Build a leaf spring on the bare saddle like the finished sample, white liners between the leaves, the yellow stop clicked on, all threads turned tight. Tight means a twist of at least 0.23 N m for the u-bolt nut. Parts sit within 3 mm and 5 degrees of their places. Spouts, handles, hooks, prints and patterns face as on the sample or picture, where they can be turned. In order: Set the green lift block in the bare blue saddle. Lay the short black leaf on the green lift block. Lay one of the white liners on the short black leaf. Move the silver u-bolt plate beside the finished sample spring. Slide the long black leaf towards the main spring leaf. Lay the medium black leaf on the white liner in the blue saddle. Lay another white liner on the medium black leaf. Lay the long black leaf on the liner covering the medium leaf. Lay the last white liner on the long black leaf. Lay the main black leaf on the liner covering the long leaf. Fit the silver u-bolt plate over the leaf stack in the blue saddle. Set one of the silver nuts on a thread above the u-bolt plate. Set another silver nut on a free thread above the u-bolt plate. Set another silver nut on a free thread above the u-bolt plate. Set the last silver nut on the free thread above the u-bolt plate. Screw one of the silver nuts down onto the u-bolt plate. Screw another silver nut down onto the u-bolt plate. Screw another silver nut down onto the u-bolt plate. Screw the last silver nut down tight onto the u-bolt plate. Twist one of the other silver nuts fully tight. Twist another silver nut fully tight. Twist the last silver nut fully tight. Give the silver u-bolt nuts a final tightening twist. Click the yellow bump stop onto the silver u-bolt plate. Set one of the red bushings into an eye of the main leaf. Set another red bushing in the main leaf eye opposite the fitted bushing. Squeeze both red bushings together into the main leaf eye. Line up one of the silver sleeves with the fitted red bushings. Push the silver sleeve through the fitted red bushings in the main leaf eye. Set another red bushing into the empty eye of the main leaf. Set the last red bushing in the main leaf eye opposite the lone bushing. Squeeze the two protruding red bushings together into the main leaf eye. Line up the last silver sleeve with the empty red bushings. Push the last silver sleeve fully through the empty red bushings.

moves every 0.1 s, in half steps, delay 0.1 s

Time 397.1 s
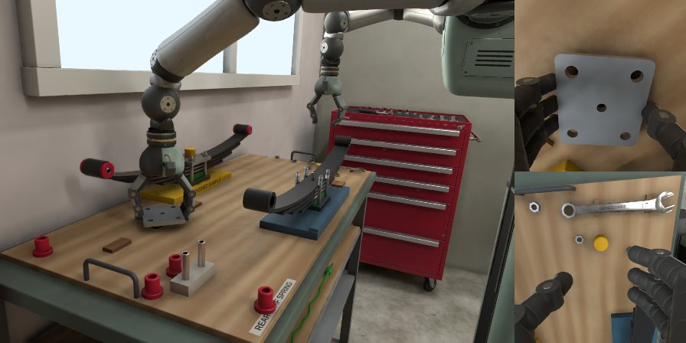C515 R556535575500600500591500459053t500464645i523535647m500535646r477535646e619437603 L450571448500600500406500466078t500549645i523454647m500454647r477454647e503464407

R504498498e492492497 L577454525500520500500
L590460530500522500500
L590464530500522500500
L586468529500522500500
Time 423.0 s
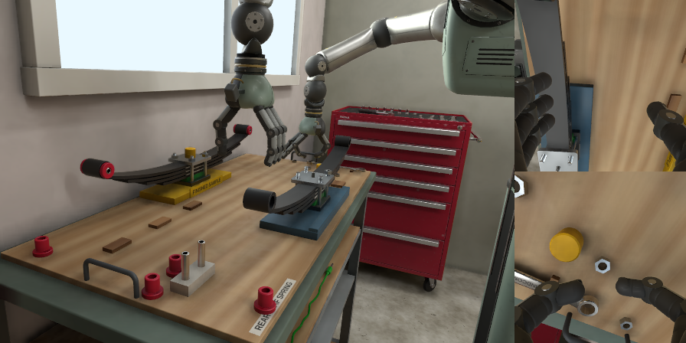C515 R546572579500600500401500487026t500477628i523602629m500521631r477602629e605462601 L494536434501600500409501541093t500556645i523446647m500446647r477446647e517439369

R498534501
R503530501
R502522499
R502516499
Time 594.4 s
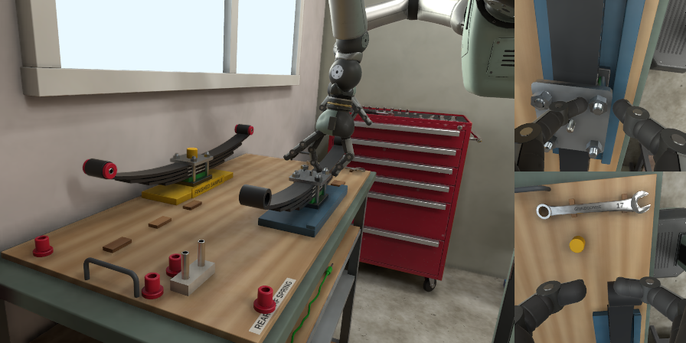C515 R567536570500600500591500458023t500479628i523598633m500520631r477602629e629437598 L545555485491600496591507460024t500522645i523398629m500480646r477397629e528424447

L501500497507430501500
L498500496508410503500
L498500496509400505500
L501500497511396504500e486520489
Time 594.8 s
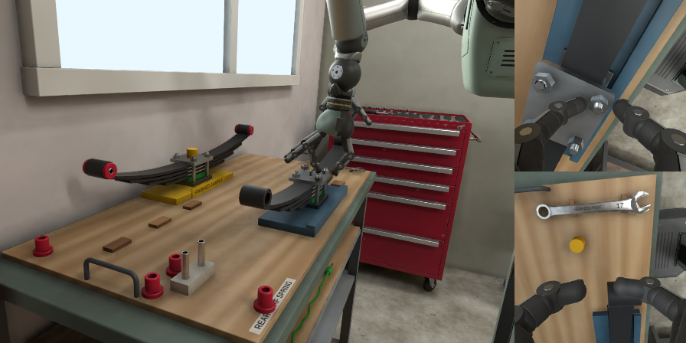C515 R567536570500600500591500458023t500479628i523598633m500520631r477602629e629437598 L545555485491600496599509513025t500522645i523398629m500479647r477397629e525429444

L503498497511396504500m500501500
L501498497511396504500
L501500497509396505500
L501500497509396505500
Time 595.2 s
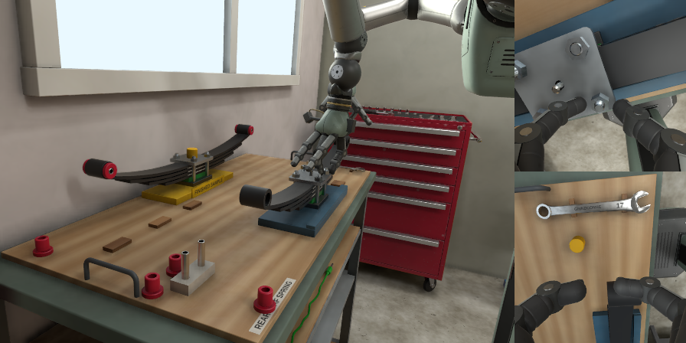C515 R567536570500600500591500458023t500479628i523598633m500520631r477602629e629437598 L545555485492600496559508580025t500522645i523398629m500479647r477397629e522433441

L501500497511396504500e491520491
L501500497511396504500m500501500
L504500498510396502500
L503500497510396502500
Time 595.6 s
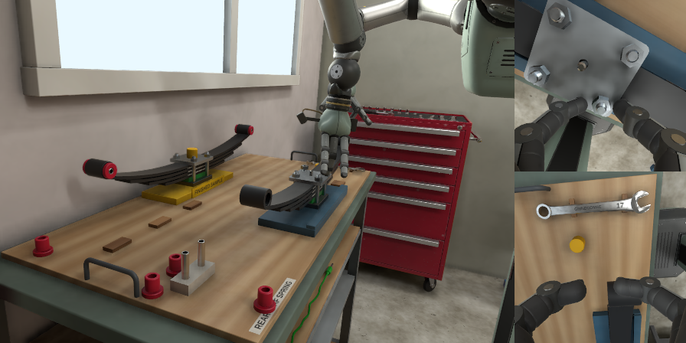C515 R567536570500600500591500458023t500479628i523598633m500520631r477602629e629437598 L544555485492600496484503599024t500522645i523398629m500480646r477397629e519438438

L500500496509396505500
L497500493507396506500e491522491
L499500494509396505500t500498499e495516494
L500500496509394505500
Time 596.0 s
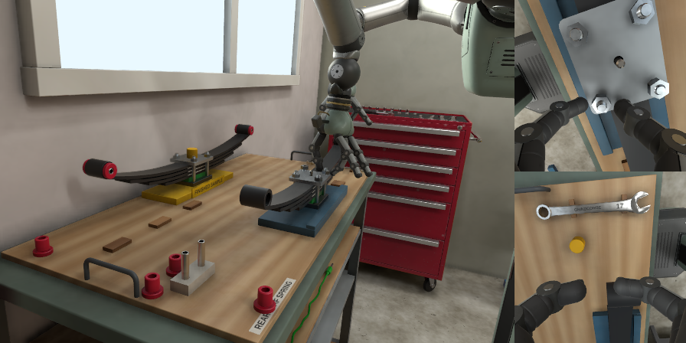C515 R567536570500600500591500458023t500479628i523598633m500520631r477602629e629437598 L544555485492600496418496557024t500522645i523398629m500480647r477397629e517443435

L501500497509396505500
L502498499511394504500
L502498499511394504500e492520488
L499498498508396503500
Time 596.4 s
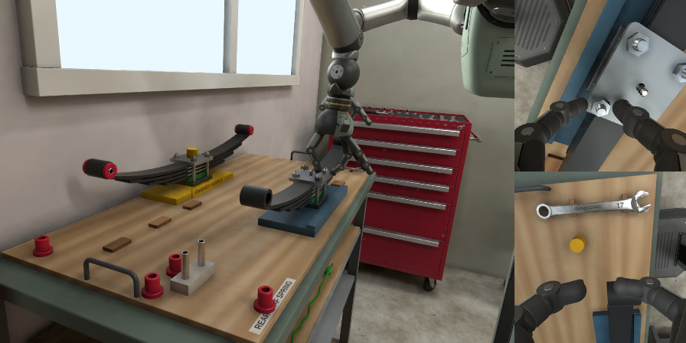C515 R567536570500600500591500458023t500479628i523598633m500520631r477602629e629437598 L544555485492600496402492480024t500521645i523398629m500480647r477397629e516448433

L501500497508396503500e499510498
L501500497509394505500e500492500
L501498497509396505500t500499500m500502500
L501498497509396505500t500496500m500505500e498508496
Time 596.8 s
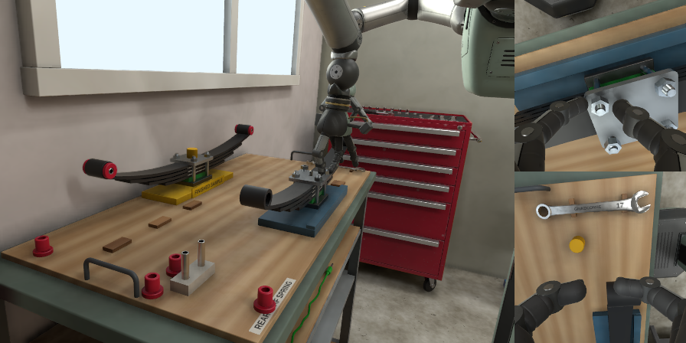C515 R567536570500600500591500458023t500479628i523598633m500520631r477602629e629437598 L544555485493600496446493416023t500521645i523398629m500480647r477397629e516449433

L501500497508398503500m500505500e499500498
L501498497508406503500t500496501m500505500e500490500
L500498496508420503500t500496500m500501499
L499500494503452503500t500496500
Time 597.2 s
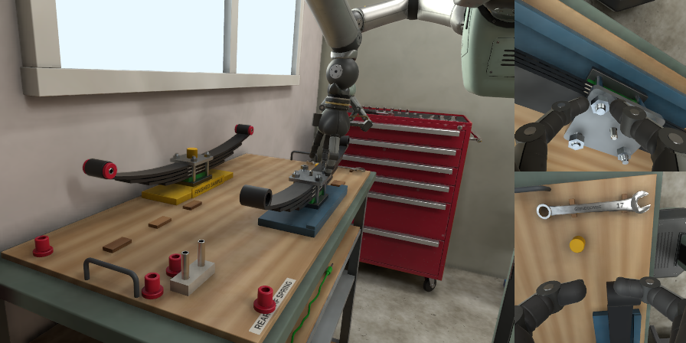C515 R567536570500600500591500458023t500479628i523598633m500520631r477602629e629437598 L545555485493600497517498401020t500518645i523398629m500480648r477397629e516448432

Lt500498499i500501501m500510497r500502501
Lt500497498i500504504m500513496r500505504
Li500506505r500506505
Li500506505r500506505
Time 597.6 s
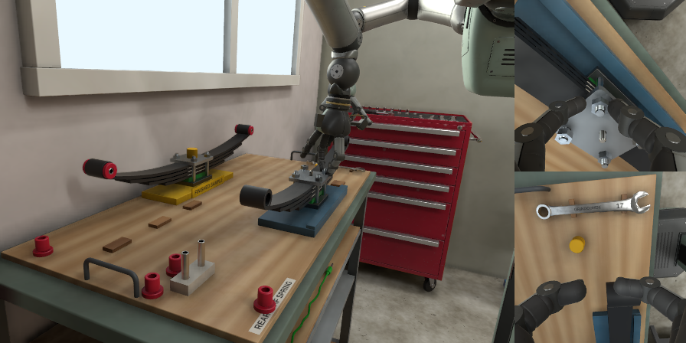C515 R567536570500600500591500458023t500479628i523598633m500520631r477602629e628437598 L545555485493600497530499405020t500517645i523399631m500479648r477400631e515449432

Lt500497499i500506505r500506505
Li500507505r500507505
Li500505504r500506504
L497500493498508501500i500502501
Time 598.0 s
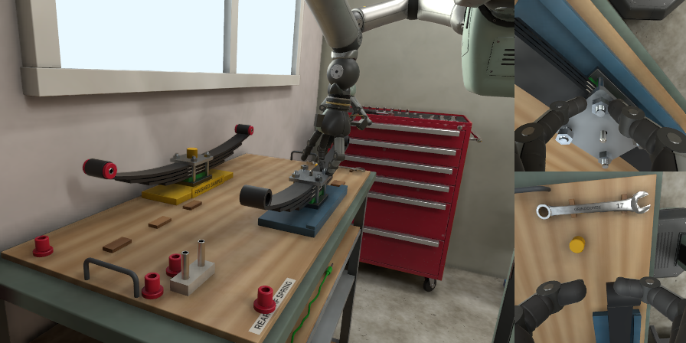C515 R567536570500600500591500458023t500479628i523598633m500520631r477602629e628437598 L545555485493600497530499405020t500517644i523407637m500479648r477408637e515449432

L497500493497538499500i500501501r500504502e504488505
L497500493495568498500i500499499r500503502
L497498495492590497500
L498498496492602497500
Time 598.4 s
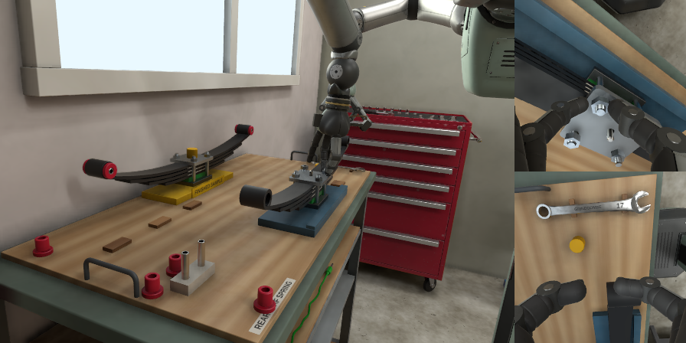C515 R567536570500600500591500458023t500479628i523598633m500520631r477602629e629437598 L544555485494600497496497400017t500516644i523410639m500482647r477412640e516446433

L499500498492608497500e509476514
L501500497492606497500r500501500
L501498497492604497500
L500500496492604497500t500498499m500508497
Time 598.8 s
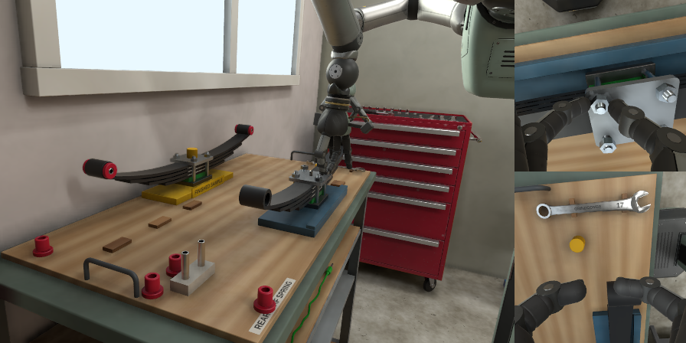C515 R567536570500600500591500458023t500479628i523598633m500520631r477602629e629437598 L544555485493600497425493434018t500517645i523410639m500482647r477414641e518441435

L500500496492606497500t500497499i500496497m500509497r500499499e509480514
L500500496490604498500m500510497r500499500
L499500498492604497500e512476516
L500500500491604495500
